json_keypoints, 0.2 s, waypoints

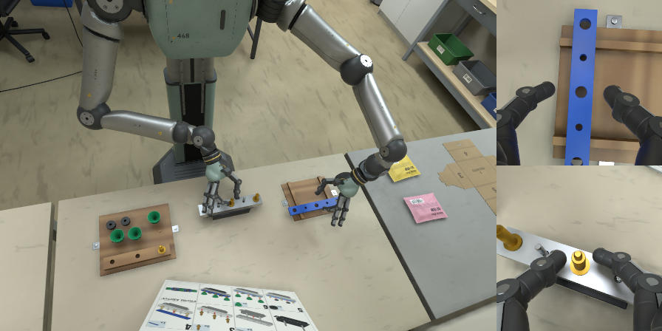R 535 33 92, 71 29 -64, 39 -92 1, 25, tips 0 -22 145, 23 97 134, 0 21 147, -23 97 133. L 603 369 80, 4 -53 -85, -100 0 -5, 47, tips 0 33 145, 23 -102 130, 0 -32 147, -23 -102 129. Base. Camera 910 -149 972, -47 27 -84, 27 95 15
{"right": {"points": [449.1, -1.8, 168.2, 525.8, 54.1, 91.4, 543.3, 12.6, 91.9], "thumb": [0.0, -21.9, 144.9], "index": [23.0, 96.8, 133.9], "middle": [0.0, 20.9, 146.5], "ring": [-23.0, 97.5, 133.1]}, "left": {"points": [598.0, 432.8, 182.0, 569.4, 369.2, 78.6, 636.9, 369.4, 81.9], "thumb": [0.0, 33.5, 145.1], "index": [23.0, -102.1, 129.6], "middle": [0.0, -31.7, 146.8], "ring": [-23.0, -102.4, 129.2]}, "base": [0.0, 0.0, 0.000]}

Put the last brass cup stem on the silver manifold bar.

{"right": {"points": [451.1, -6.5, 188.3, 527.1, 51.3, 111.5, 546.1, 6.3, 112.0], "thumb": [0.0, -23.4, 145.2], "index": [23.0, 101.5, 129.8], "middle": [0.0, 22.1, 146.6], "ring": [-23.0, 101.1, 130.2]}, "left": {"points": [598.0, 432.7, 182.1, 569.7, 369.1, 78.8, 636.6, 369.3, 82.0], "thumb": [0.0, 33.4, 145.2], "index": [23.0, -102.3, 129.4], "middle": [0.0, -31.6, 146.9], "ring": [-23.0, -102.4, 129.1]}, "base": [0.1, -0.1, 0.000]}
